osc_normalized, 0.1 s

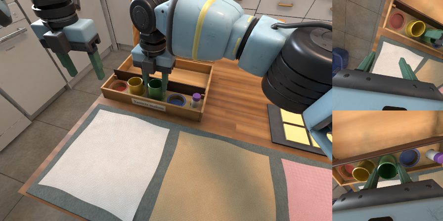R 617 34 77, 0 0 -100, -32 -95 0, 48. L 565 205 164, 0 -1 -100, -17 -98 1, 67. Base. Head 0 50. Camera 235 0 406, 64 0 -77, 0 -100 0

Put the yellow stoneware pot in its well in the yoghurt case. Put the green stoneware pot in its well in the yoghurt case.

[0.000, 0.000, -0.012, 0.000, 0.000, 0.000, 0.31, 0.000, 0.000, 0.000, 0.000, 0.000, 0.000, -0.22, 0.000, 0.000, 0.000, 0.000, 0.000]
